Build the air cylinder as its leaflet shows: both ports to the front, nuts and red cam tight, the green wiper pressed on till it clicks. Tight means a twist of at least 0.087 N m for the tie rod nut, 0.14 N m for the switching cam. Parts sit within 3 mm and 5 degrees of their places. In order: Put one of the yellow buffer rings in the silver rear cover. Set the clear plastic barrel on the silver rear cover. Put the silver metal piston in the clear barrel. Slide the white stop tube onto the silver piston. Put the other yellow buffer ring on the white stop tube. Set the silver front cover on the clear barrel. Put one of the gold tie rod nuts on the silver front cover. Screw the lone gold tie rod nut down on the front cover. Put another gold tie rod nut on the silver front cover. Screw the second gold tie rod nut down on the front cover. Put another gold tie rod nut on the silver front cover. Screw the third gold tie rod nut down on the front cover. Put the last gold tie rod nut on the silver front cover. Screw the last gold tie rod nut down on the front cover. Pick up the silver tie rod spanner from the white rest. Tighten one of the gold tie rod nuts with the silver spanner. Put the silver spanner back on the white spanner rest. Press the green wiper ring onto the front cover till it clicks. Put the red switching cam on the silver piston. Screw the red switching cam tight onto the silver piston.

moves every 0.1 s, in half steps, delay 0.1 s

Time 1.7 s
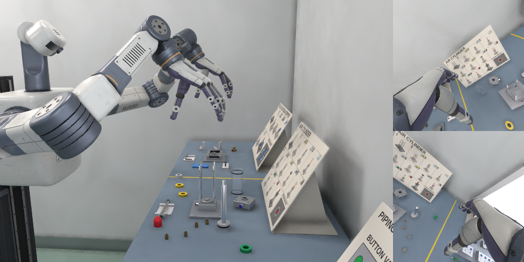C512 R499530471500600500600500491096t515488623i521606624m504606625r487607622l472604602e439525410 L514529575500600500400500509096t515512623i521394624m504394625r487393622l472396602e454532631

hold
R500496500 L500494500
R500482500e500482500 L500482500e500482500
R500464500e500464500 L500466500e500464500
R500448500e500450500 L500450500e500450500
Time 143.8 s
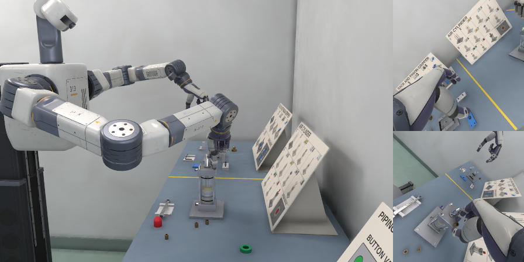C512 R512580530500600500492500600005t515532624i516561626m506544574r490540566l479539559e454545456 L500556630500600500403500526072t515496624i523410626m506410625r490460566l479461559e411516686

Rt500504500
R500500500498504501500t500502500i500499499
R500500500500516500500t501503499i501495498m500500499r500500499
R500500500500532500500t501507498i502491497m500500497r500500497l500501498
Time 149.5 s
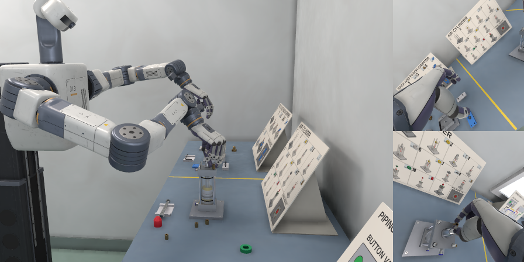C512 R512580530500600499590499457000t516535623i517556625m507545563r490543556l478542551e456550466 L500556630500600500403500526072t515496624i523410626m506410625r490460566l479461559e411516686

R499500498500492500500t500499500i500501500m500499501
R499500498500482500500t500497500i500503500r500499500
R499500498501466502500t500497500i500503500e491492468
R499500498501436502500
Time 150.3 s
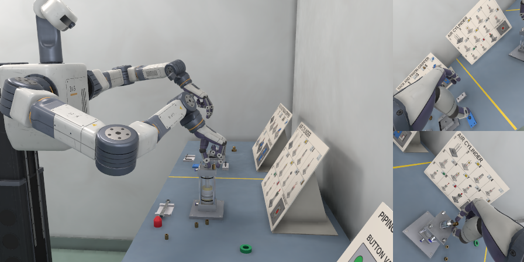C512 R512580529500600498595501531007t516531624i516562625m507544567r490541559l478541553e450547450 L500556630500600500403500526072t515496624i523410626m506410625r490460566l479461559e410516686

R500498500503388501500i499501500m499499506l500499504
R503498501503388501500r500500504l500500503
R503498501503392501500m500501504l500500502
R501498502503392501500r500500502
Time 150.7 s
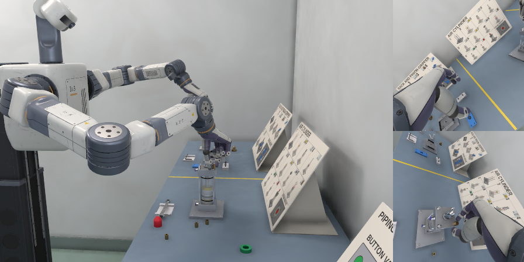C512 R512580529500600498558502581008t515530625i515564625m506543572r491541565l478540557e448545446 L500556630500600500403500526072t515496624i523410626m506410625r490460566l479461559e410516686

R501498502503392501500l500500501
R499500503503412501500l501500501
R499498503501438502500t500505500i501496500
R498500501500466500500t500506500
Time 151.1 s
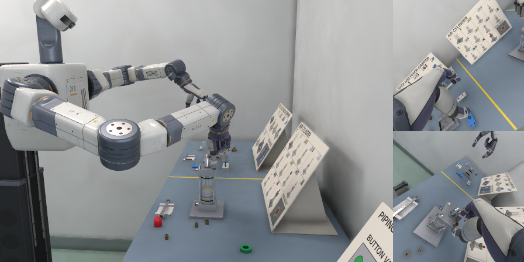C512 R512580530500600500499500600008t515530625i515563625m507543574r491541566l479539559e453545454 L500556630500600500403500526072t515496624i523410626m506410625r490460566l479461559e411516686

R500500500500484500500t500506500i500496500l500500501
R499500498500496500500t500501500i500496500
R500500500500504500500t500504498i500498499
R500500500500516500500t501508497i501494498m500500498r499500497l500500498
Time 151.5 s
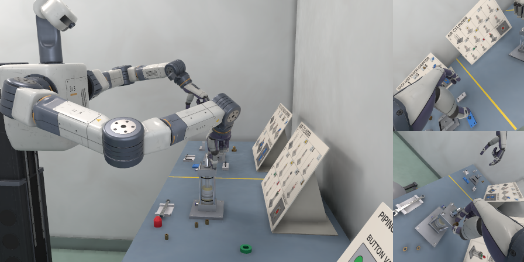C512 R512580529500600500489500599001t515535625i516559625m507543574r491541566l479539560e455544457 L500556630500600500404500526072t515496624i523410626m506410625r490460566l479461559e411516686

R498502501500532500500t501512496i501491496m500500497
R498500501499560498500t501510497m500500497r500500497l501500497e477500455
R498500501499588498500t501511496m500500497r500500497
R500500500500606500500t501511497m500500497l501501498e470504451
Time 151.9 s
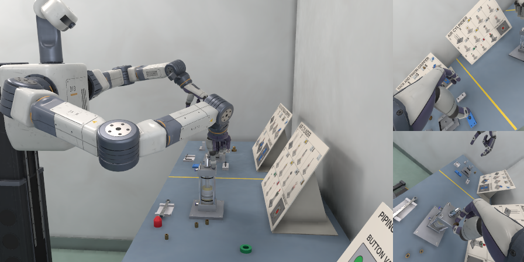C512 R512580530500600499516501599000t515536624i516557624m507543571r490540563l479539557e453545453 L500556630500600500403500526072t515496624i523410626m506410625r490460566l479461559e410516686

R500500500502610499500m500500497r500500497l500500498e477518472
R501500502502610499500t501509497m500500497l500500498
R501500502500612500500m500500497r500501497l500500498
R503500501500614500500
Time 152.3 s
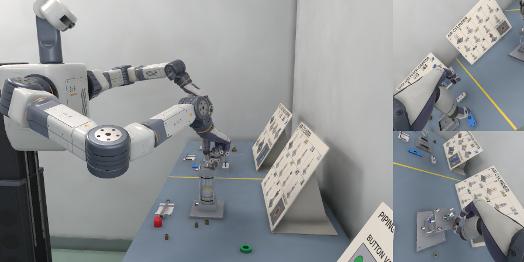C512 R512580530500600499582501557000t515537624i516558624m507544566r490541559l479540554e448547447 L500556630500600500403500526072t515496624i523410626m506410625r490460566l479461559e410516686

R503500501499614498500t502509497m500500497r500501497l500501498
R503500501499614498500e534504566
R502500499499612498500
R502500499497592499500m500501499r499501499l500501499
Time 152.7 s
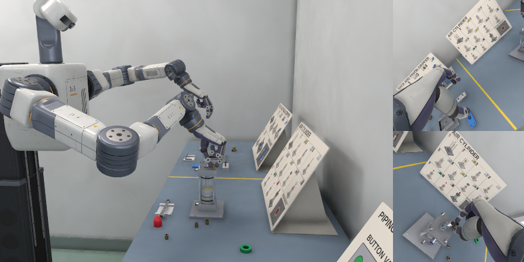C512 R512580530500600500599500488000t515537624i516558624m507544564r490541557l478541552e453549458 L500556630500600500403500526072t515496624i523410626m506410625r490460566l479461559e411516686

R501500497497566499500t501509497i501493498r500501499
R501500497498534501500t500504499i500497499
R501500497498510501500t500499500i500501500m500499501r500499501l500499501
R501500497498488501500t500497500i500503500r500499501
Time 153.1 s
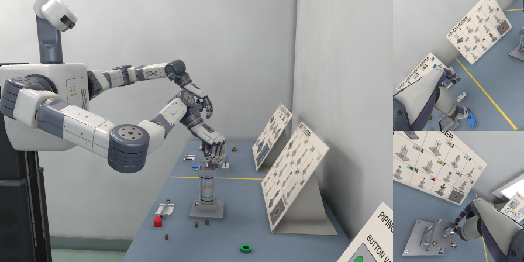C512 R512580530501600500591499459001t515536624i516558624m507544563r490542556l478541551e456550465 L500556630500600500403500526072t515496624i523410626m506410625r490460566l479461559e411516686

R501500497498472501500
R501500497499444503500e483490449
R499500498499414503500t500497500m500500501r500500501l501500501
R499500498501394502500i500501500m500500505r500500503l500500502
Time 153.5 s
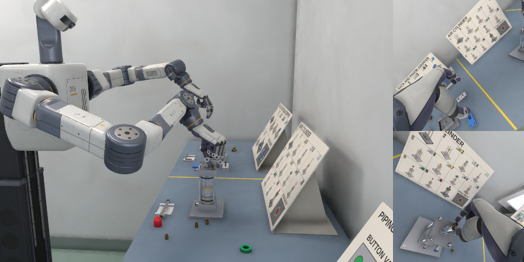C512 R512580529499600499600500491004t515533624i516561624m507543564r490541557l478541552e453548457 L500556630500600500403500526072t515496624i523410626m506410625r490460566l479461559e410516686

R500500500503388501500t500497500i499502500m500500504r500499503l500500503e467484428
R500500500503386501500i499502501l500500503
R501500502503388501500m499500502r500500502l500500503
R501498502503388501500r500500502
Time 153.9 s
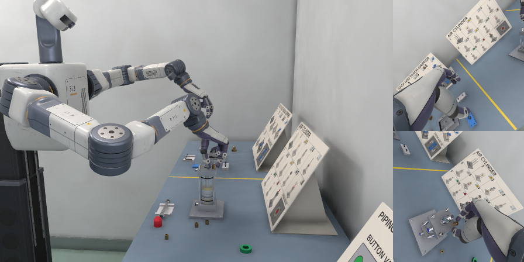C512 R512580529499600498585501552008t515530624i515563625m507543568r490540560l478541556e449546448 L500556630500600500403500526072t515496624i523410626m506410625r490460566l479461559e410516686

R501498502503392501500m500500502r500500502l500500502
R500498500503390501500m500500502r500500502
R500500500501390502500m500500502r500500502
R499500503503408501500m500500502r500500502l501499501
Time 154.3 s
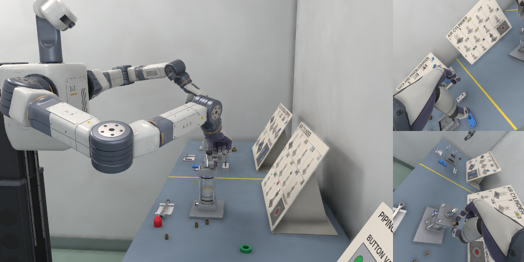C512 R512580529500600499530501595008t515530624i515563626m507543571r490540563l478541558e450545449 L500556630500600500403500526072t515496624i523410626m506410625r490460566l479461559e410516686

R499498503503434501500t500501500i500497500m500501504r500500503l501498502
R498500501500460500500t500504500i501495500l501499501
R499498498500480500500i501494500
hold
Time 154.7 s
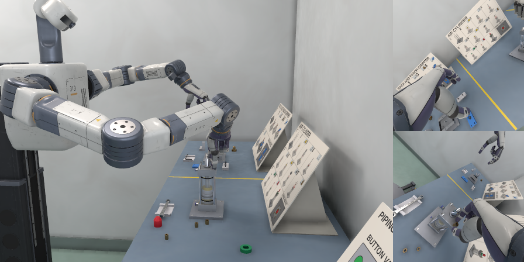C512 R512580530500600499489501599003t515533624i516559626m507544575r490540566l479539560e455544457 L500556630500600500403500526072t515496624i523410626m506410625r490460566l479461559e411516686

R500500500500502500500t500503501
R500502500498514501500i500499500
R500502500500528500500t500499500i500497499
R500500500500554500500t500504498i501493498m500500499r500500499l500500499
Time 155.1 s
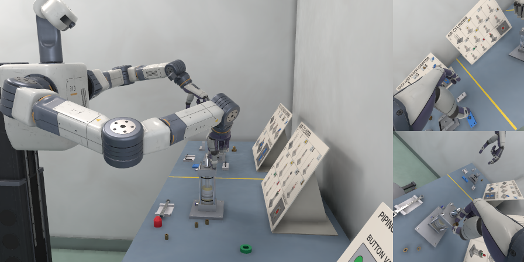C512 R512580530500600499493501600001t515535625i516558626m507544575r490540566l479539559e454544457 L500556630500600500403500526072t515496624i523410626m506410625r490460566l479461559e410516686

R499500498499584498500t501507497i502491497m500500497r500500497l500500497
R499500498499604498500t501509497i502490497
R500500500499610498500t501510497i501489496m500500497r500500497l501500497e474514464
R500500500502610499500t501509497m500500497r500500497
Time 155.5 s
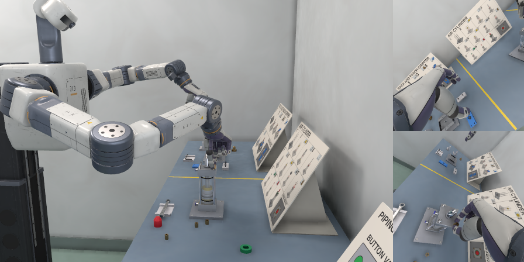C512 R512580530500600499546501589000t515536624i517557626m507544572r490540563l479539557e450545449 L500556630500600500403500526072t515496624i523410626m506410625r490460566l479461559e410516686

R502500499501612497500m500500497r500500497l501501498
R503500498499612498500i502489496m500500497r500500497l500500498
R503500498499614498500t501507498m500500497r500500497l500500498
R502500496500616500500m500500497l500500498e532506563
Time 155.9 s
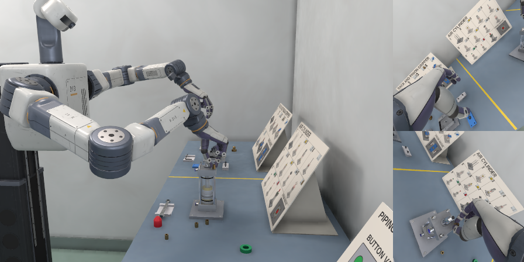C512 R512580530500600499593501536000t516537623i516556625m507544568r491540560l479540554e449548449 L500556630500600500403500526072t515496624i523410626m506410625r490460566l479461559e410516686

R502500496499614498500m500500497r499501498l500501498
R501500494499596498500e532498570
R498500497499570498500t499508497m500500497r500501498l500501499
R497500495498540501500t499507498i501491497m500501498r500501499l500501499
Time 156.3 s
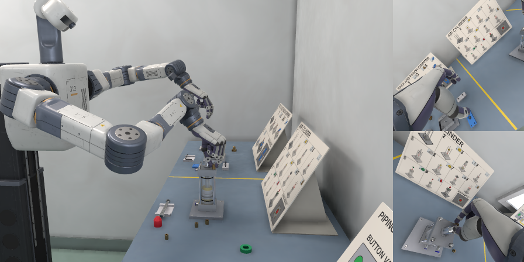C512 R512580530501600500594499465000t517536624i517556625m507544564r490541557l479541552e455549463 L500556630500600500403500526072t515496624i523410626m506410625r490460566l479461559e411516686

R498500497498516501500t499508497i501490496
hold
Rr500501499
hold
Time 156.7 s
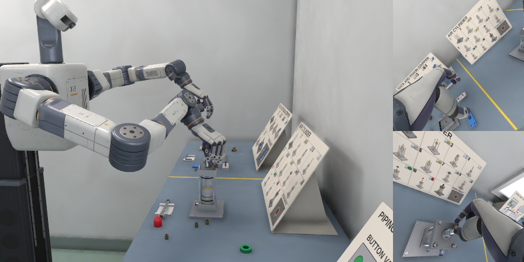C512 R513580530501600499591499458000t516536624i516555625m507545563r490542556l478542551e456549466 L500556630500600500403500526072t515496624i523410626m506410625r490460566l479461559e411516686

Rt499506498i501493498
Rt500502500i500498500r500500501
Rt500499500i500501500r500499501
Rt500497500i500503499
Rt499496500i499503499
hold
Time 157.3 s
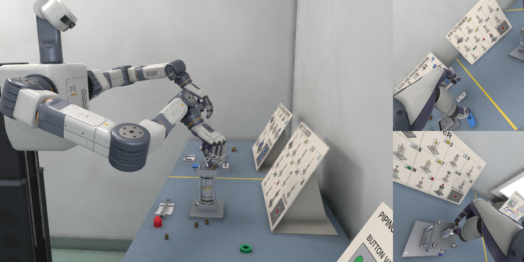C512 R512580529500600499591499458004t517533624i516558625m507545563r490541557l478542551e456549465 L500556630500600500404500526072t515496624i523410626m506410625r490460566l479461559e411516686

hold
Ri500501500
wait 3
R500500500500498500500
R500500500500494500500
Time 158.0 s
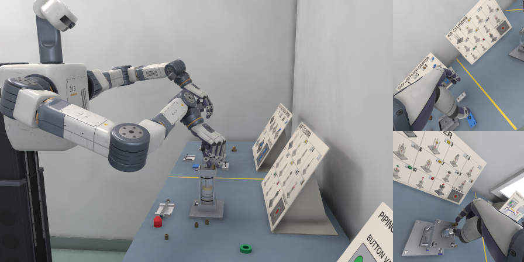C512 R512580529500600499591500458007t516531624i516560625m507545563r490541557l478542551e456549465 L500556630500600500403500526072t515496624i523410626m506410625r490460566l479461559e411516686

R499500498500484500500
R499500498500468500500
R499500498501438502500i499501500m500500501
R499500498501410502500i500502500m500501503r500500503l501498503
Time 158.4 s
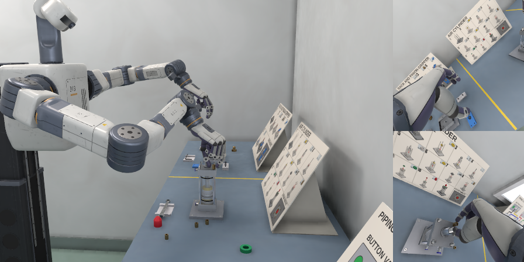C512 R512580529500600499596500472007t516531624i516561625m507545563r490541557l478542551e454549460 L500556630500600500403500526072t515496624i523410626m506410625r490460566l479461559e410516686

R499500498503392501500m500499506r500499504l500498505e465484418
R500500500502388499500t499499500i499502500m500497506r499501505
R502498499502388499500m499499506r500499505
R503498501503388501500m499500505r500499505l500500502
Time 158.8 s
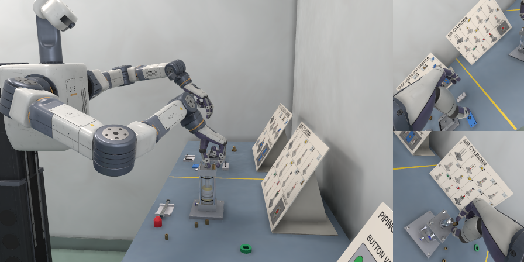C512 R512580529500600499592501539007t516531624i515563625m507543570r490541562l478539556e449546448 L500556630500600500403500526072t515496624i523410626m506410625r490460566l479461559e410516686

R503498501503390501500m500500502r500499503
R502500499503392501500m500500502l501500502
R500498500503390501500
R500498500503392501500l500500502
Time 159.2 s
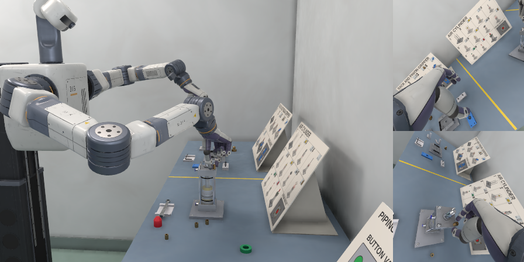C512 R512580529500600499552501585008t515530624i515564625m506543573r490540566l478539558e449545447 L500556630500600500403500526072t515496624i523410626m506410625r490460566l479461559e410516686

R499498503503412501500
R499500503500440500500t500503500i500497500l500500501
R498500501500466500500t500504500
R500500500500482500500i500497500
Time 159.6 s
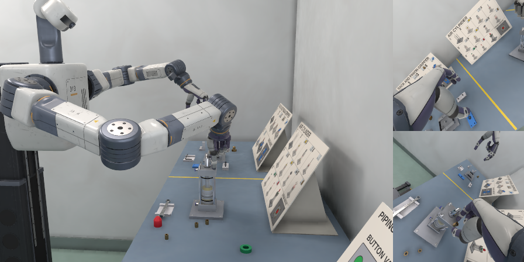C512 R512580530500600500496500600008t515531624i515563625m506543574r490540566l478539559e454544456 L500556630500600500403500526072t515496624i523410626m506410625r490460566l479461559e411516686

R499500498500496500500t500503500i501496500
R500500500500504500500t500503500
R500500500500518500500t500503500i501496500
R498500501500532500500t500502499i500498499
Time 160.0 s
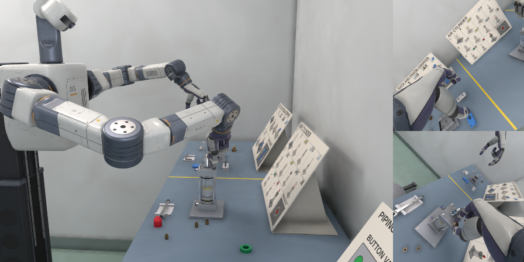C512 R512580529500600500491500600001t515535624i516559625m506543574r490540566l478539559e454544456 L500556630500600500404500526072t515496624i523410626m506410625r490460566l479461559e411516686

R499502498497560499500t500504498i500496498m500500497r500501498l501500498
R499502498497588499500i500498499r500500497
R500500500500606500500i500497499m500500497r500500497l501500497
R500500500502610499500t501505500i501494499m500500497r500500497e476516471
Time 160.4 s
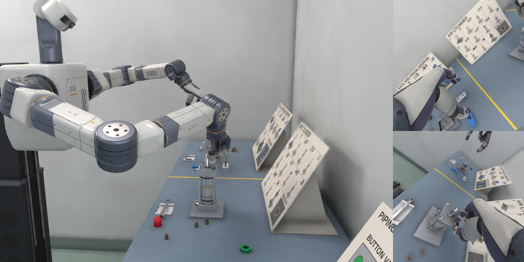C512 R512580530500600499525501597000t515536623i516558625m506544572r490540564l479539558e451545451 L500556630500600500403500526072t515496624i523410626m506410625r490460566l479461559e410516686

R501500502502610499500t501505499i501493498m500500497r500500497l500500498
R501500502502612499500t502506499i501492498m500500497r500500497l500500498
R503500501499614498500t502507498i501491497m500500497r500500497l500501498
R502500499499614498500t502509497i501490496m500500497r500501497l500501498
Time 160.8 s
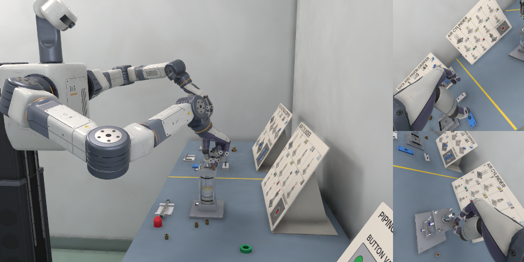C512 R512580530500600500587500549000t515537624i516558625m506544568r490540560l479540555e449548449 L500556630500600500403500526072t515496624i523410626m506410625r490460566l479461559e410516686

R502500499500614500500m500500497l500501498e533506564
R502500499500612500500m500500497r500501498l500501498
R501500497499592498500m500501498e532498570
R499500498497564499500t501507498i501492498r500501499
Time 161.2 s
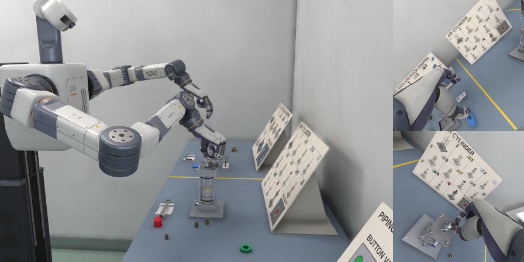C512 R512580530500600501599500486000t515537624i516557624m506544564r490541557l478541552e453550458 L500556630500600500403500526072t515496624i523410626m506410625r490460566l479461559e411516686

Rt500503499i500497499
R501500497498508501500t500499500i500501500m500499501r500500501l500500501
R501500497500488500500t500497500i500503500r500499501
R499500498500472500500t500497500i500503500
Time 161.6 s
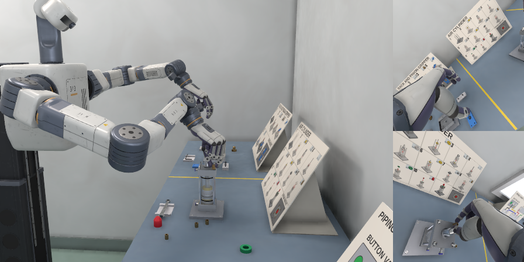C512 R512580529500600500591500459001t516535624i516558625m506544564r490541557l478541552e456549465 L500556630500600500403500526072t515496624i523410626m506410625r490460566l479461559e411516686

R499500498501442502500
R499500498501414502500t500498500m500500502r500500502l500499501
R499500498500394500500t499498500i499502500m500500504e467486421
R500500500500390500500t499498500i499502500r500501504l501498503
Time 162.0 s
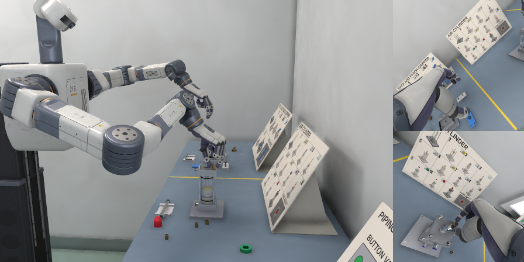C512 R512580529499600499600500491004t515533624i516561625m506544565r490541558l478541553e453549457 L500556630500600500403500526072t515496624i523410626m506410625r490460566l479461559e410516686

R500500500502388499500m500498504r500500504l501499503
R501498502503386501500t500499500i500501500m500498504r499500504
R501498502503388501500l500500502
R503496501503392501500m500500502r500500502
